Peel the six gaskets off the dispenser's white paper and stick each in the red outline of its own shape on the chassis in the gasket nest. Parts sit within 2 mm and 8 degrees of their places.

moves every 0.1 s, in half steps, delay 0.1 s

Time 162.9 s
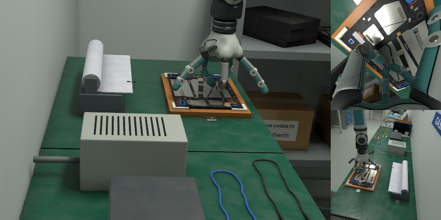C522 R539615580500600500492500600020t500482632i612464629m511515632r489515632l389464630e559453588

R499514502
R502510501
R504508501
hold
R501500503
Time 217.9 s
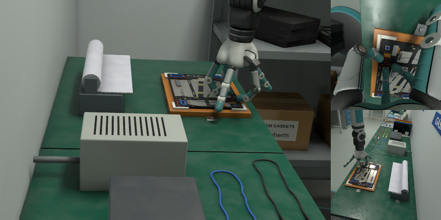C522 R547617569497600501425497566028t500478633i613464629m513518633r487518632l388463630e564454577

R502498501499530502500
R502498501499530502500
R502498501500530500500
R503498499502530501500
R502498501500530500500
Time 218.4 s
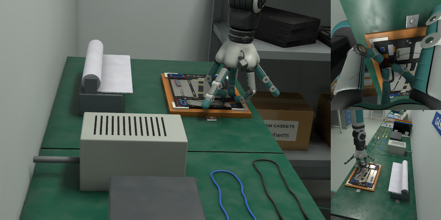C522 R547617568497600502447497585028t500478633i613464629m513518633r487518632l388463630e564454577

R502500501499528502500
R502500501499528502500
R502498501500526500500
R502498501500526500500
R500498500499526502500
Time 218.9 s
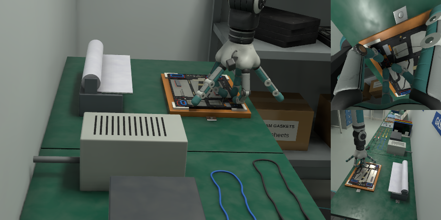C522 R547617568497600502471497596028t500478633i613464629m513518633r487518632l388463630e564454576

R502498501499526502500
R502498501500526500500
R502498501500526500500
R500498500500524500500
R500498500500520500500
